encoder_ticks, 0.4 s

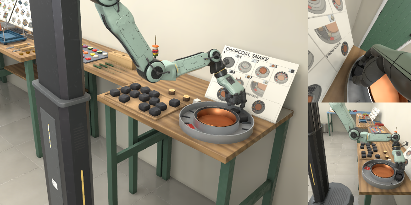R joints 7 26 71 -35 -81 84, 696 -187 58, 17 0 -98, 5 -100 0, 30, tips 19 23 149, 19 90 150, 8 54 76, -13 51 68. Torso joints 765. Base. Camera -647 -1196 836, 57 70 -43, 78 -63 3
2126,2342,2851,1645,1122,3008,30,19,23,149,19,90,150,8,54,76,-13,51,68,765,0,0,2048

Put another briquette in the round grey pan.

2059,2286,2997,1633,1002,2978,30,19,23,149,20,90,150,8,53,89,-13,49,79,765,0,0,2048
